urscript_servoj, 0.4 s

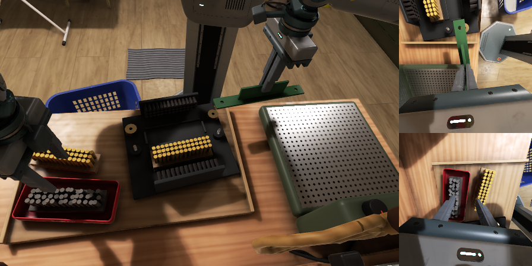R joints 100 43 -97 76 -83 91 -57, 706 -358 110, 0 0 -100, -100 1 0, 64. L joints 102 34 -84 126 106 -95 21, 455 113 162, 0 0 -100, -95 -31 0, 5. Torso joints 697. Base. Camera 886 -91 590, -53 7 -85, -3 99 10
servoj([1.7509, 0.7590, -1.6961, 1.3342, -1.4512, 1.5969, -0.9920]) # right
rq_move(128) # right
servoj([1.7869, 0.5854, -1.4576, 2.1915, 1.8487, -1.6535, 0.3712]) # left
rq_move(244) # left
set_torso([0.697])
set_base([0.000, 0.000, 0.0000])

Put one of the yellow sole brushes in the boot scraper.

servoj([1.7539, 0.9134, -1.6998, 1.5660, -1.4612, 1.5870, -0.8636]) # right
servoj([1.7891, 0.5847, -1.4564, 2.1878, 1.8510, -1.6558, 0.3687]) # left
rq_move(255) # left
set_base([0.000, 0.000, 0.0003])
